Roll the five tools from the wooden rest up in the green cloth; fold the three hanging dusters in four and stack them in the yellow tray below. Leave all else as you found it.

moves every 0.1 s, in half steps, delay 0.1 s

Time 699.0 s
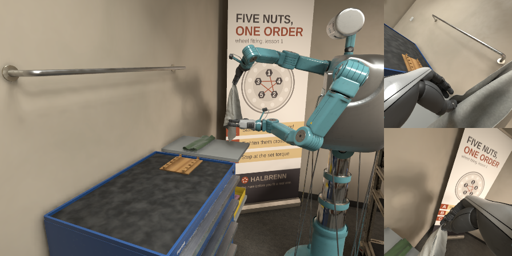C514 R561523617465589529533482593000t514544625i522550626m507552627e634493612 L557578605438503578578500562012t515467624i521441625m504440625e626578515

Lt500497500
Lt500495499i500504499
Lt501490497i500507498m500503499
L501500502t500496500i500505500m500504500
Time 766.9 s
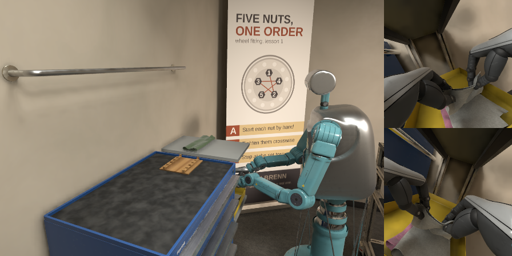C514 R563683617457586473413469539000t511544622i519552625m503554625e676645641 L556683602492586550587531461000t517458624i523447626m504451623e624648509

R514516496502500505500 L514514498502500505500
R512516497502500505500 L512516497502500505500
R512514497502500505500 L510514498502500505500
R512514497502500504500 L512516497502500505500
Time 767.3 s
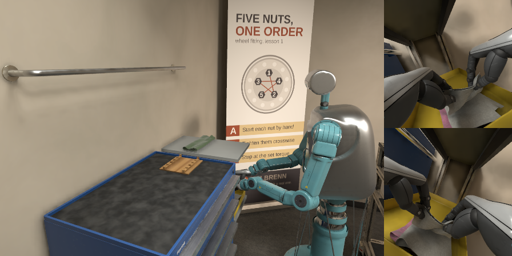C514 R566686617453585475415465538000t511544622i519552625m503554625e680647638 L559686601488585552585535462000t517458624i523447626m504451623e628649509

R510514498502500504500 L512516497502500505500
R507514497502500505500 L510514498502500504500
R507514497 L507510497502500504500
R507510497502500504500 L505508498
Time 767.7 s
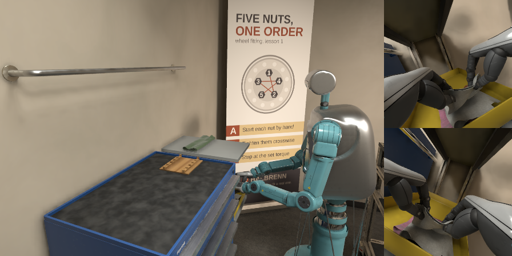C514 R568689616451584476416461538000t511544622i519552625m503554625e682648635 L561689601485584553584539462000t517458624i523447626m504451623e632649509

R506506499 L504508498501500502500
R503504501501500502500 L502506499501500502500
R502504499 L502504499
hold
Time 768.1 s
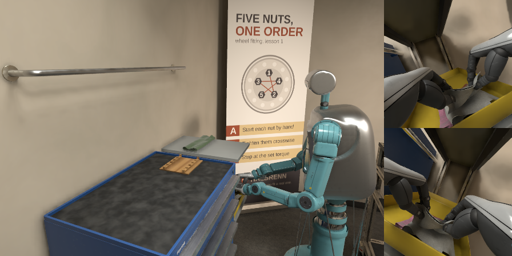C514 R569691616449583477417460537000t511544622i519552625m503554625e683649633 L561691600484583554583540462000t517458624i523447626m504451623e633650509

hold
hold
L503502501
R502502499499500498500 L503502501499500498500
R504504498498500496500 L504504498498500496500
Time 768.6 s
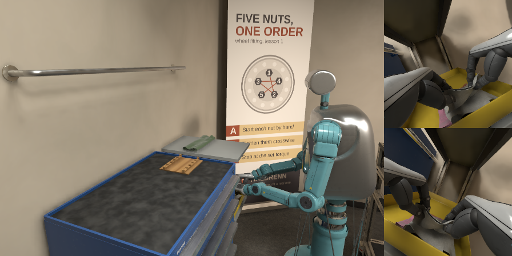C514 R569691616450583476416460538000t511544622i519552625m503554625e683649633 L562691600484583553584540462000t517458624i523447626m504451623e633650509

R505506498498500496500 L505504498498500496500t502476488i497520491
R505506498498500496500t506513495i501489495m501497498 L507506497498500496500t501484493i497513494m500500499
R506504499498500495500t505496500i502505500m501506500 L505504498498500496500t500501498i499498498m500490501
R503502501t504485502i502514501m501512500 L504502498498500496500t500514501i501489500m500485502
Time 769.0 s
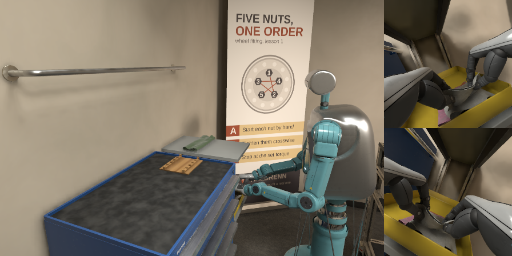C514 R570692615452584475415463538000t511544622i520553625m503556625e684648634 L563692600487584552585537462000t515458623i520445626m504449623e633650508

R500500500499500498500t504482502i501515500m501512500 Lt500516501i501487500m500484502
Rt502484502 L500500500499500498500t500515502i500488500
R502498499499500498500t500493501i500504500m500503501 Lt500506500i500495499m500495500
Li500499500m500499500
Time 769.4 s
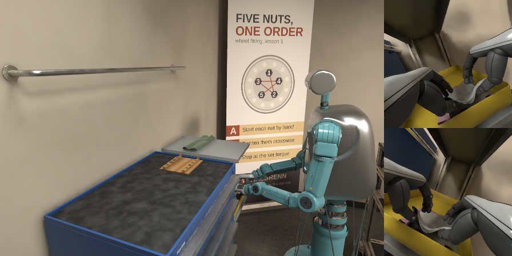C514 R570692615453585475415465538026t515526624i521567625m504567625e683648635 L563692600488585552585536462025t515473624i521433625m504433625e633650508

Rt500501500i500499500 L501500497499500498500
Rm500499500 L501498497
R502498499 L502498499i500501500
R505496498499500498500 L505498498499500498500
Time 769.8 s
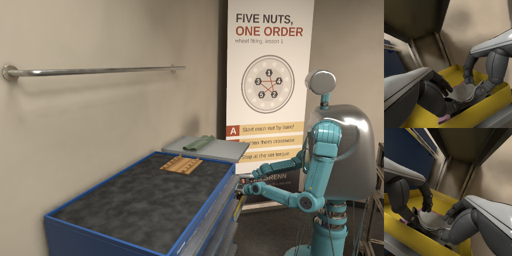C514 R571692615454585475415465538025t515527624i521566626m504567625e684648635 L564692599489585552585535461025t516473624i521433626m504433625e633650508

R509496496 L509496496
R511496495498500496500 L510494493499500498500
R514494496e508498512 L512494492498500496500
R515494495498500496500 L514494492e500498485
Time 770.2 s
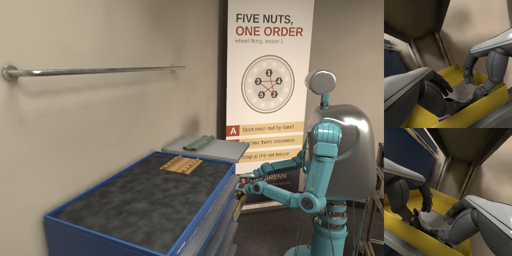C514 R573691614455586474414467539024t515527624i521566625m504566625e685648637 L566691598490586551586533461024t516473624i521434626m504433625e634650506

R515492495498500496500 L515492493498500496500e502500484
R514488496498500495500 L512486492498500495500e501500488
R512482497497500493500 L510480493497500493500
R511474500496500491500 L508476494496500491500
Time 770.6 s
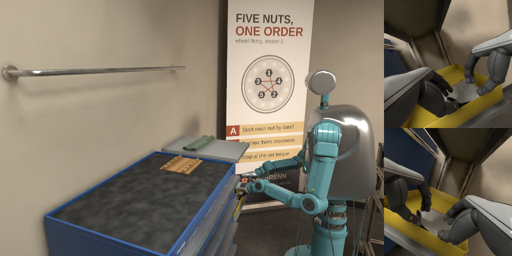C514 R576688613459587472413471540024t515527624i521566625m504566625e687648639 L568688596493587549587529461024t516473624i521434626m504433625e634649503

R511472500495500489500t500497500i500503500m500503500 L508472494495500489500t499503501i500496500m500497500
R507470501496500491500t500491500i500509500m500509500 L503470492496500491500t499509501i500491500m500491500
R502470504496500491500t500490500i500509500m500510500 L498472490496502491500t500509500i500490500m500491500
R500472509497500493500t500493500i500507500m500507500 L491472489497502493500t500507500
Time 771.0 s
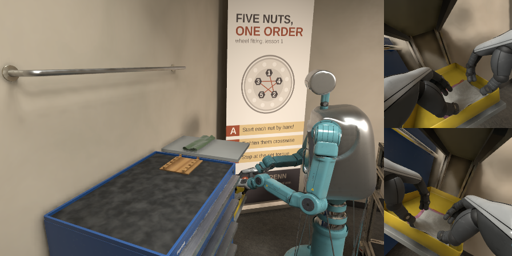C514 R578682614465588470411478541038t515521624i521573626m504574625e686646643 L570682595500588547589521460038t515479625i521426626m504426625e632649501

R495474513497500493500 L483472488498500495500i500497500
R492472517498500495500 L479472488498500495500
R492472517498500495500 L479474488498500495500
R492474517 L479474488498500495500
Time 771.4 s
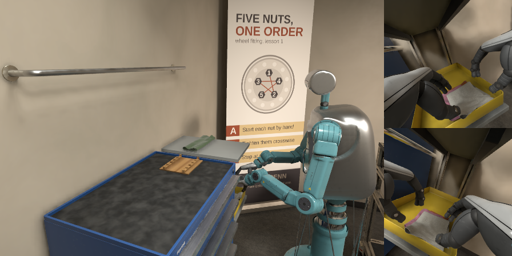C514 R577676617469589468410483541044t515518624i521576626m504576625e683645647 L566676592503589545590517459044t515483625i521424626m504424625e626647500

R493478514498500496500 L482476489
R494482511498500496500 L485482491498500496500
R497488508 L490490493
L494494496
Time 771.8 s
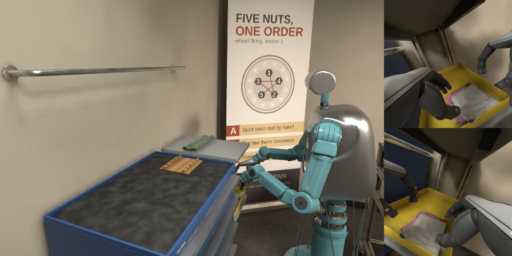C514 R576673619471590467410486541044t515518624i521576626m504576625e681643650 L563673590506590544590514459044t515483625i521424626m504424625e622646499

hold
hold
hold
R497502497 L498504501501500502500
R492506497499500498500 L493508503
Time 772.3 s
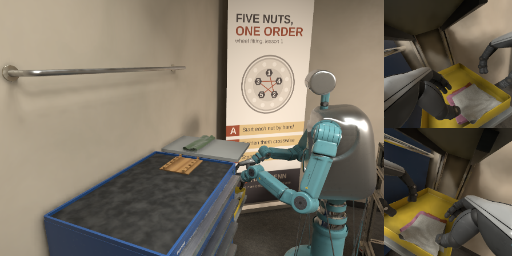C514 R576673619471590467410486541044t515518624i521576626m504576625e680643649 L562672590505590544590515459044t515483625i521424626m504424625e622646499

R486514493 L486514504502500505500
R482520490499500498500 L480518505503500507500
R479524488499500498500 L476524504504500509500
R476528485499500498500 L470526507506500513500
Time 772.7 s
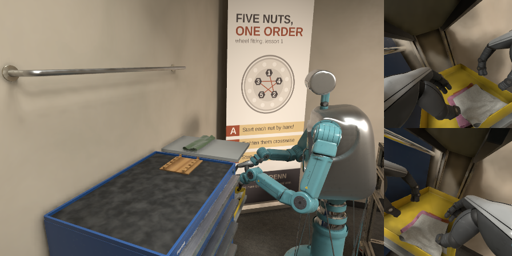C514 R572676617472590466410487541044t515518624i521576626m504576625e677644647 L558676591501589546589520459044t515483625i521424626m504424625e622646500

R474530486498500496500 L470528507506500513500
R473530484 L470528507506500513500
R473530484499500498500 L470530507506500513500
R472530486499500498500e470494487 L470530507506500513500
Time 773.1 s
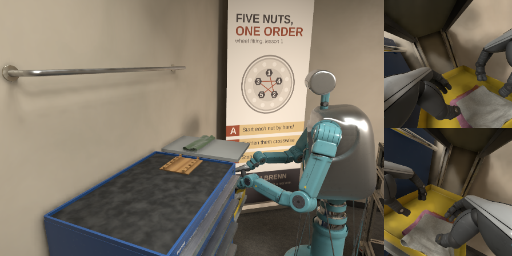C514 R566683614474590466409489541044t515518624i521576626m504576625e671643642 L551682592493587550587530460044t515483625i521424626m504424625e621646502

R472530486498500496500 L468528508506498513500
R474530486 L470528507505498511500
R478528486499500498500 L474528505504500509500
R482524490 L480524505503500507500
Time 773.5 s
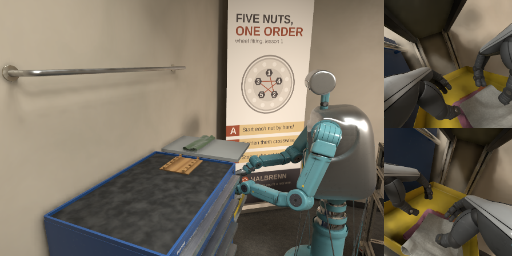C514 R561689611476590465409492541044t515518624i521576626m504576625e665642639 L545688594486584553584538462044t515483625i521424626m504424625e618646505

R487522495 L486522504502500505500
R492520497 L493520503502500504500
R497518497 L496518502
R497516497 L499518503
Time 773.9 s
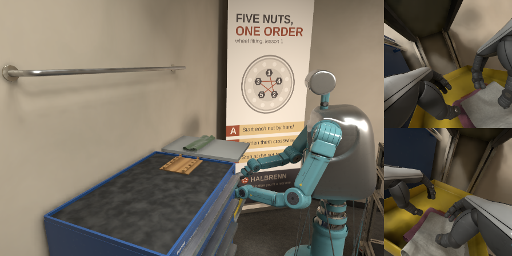C514 R559694610476590465409492541044t515518624i521576626m504576625e662642637 L543693595484583554583541462044t515483625i521424626m504424625e617645507

R497516499 L499518503
R498516501 L499518503
R500518500 L499516503
R499516498 L501516502
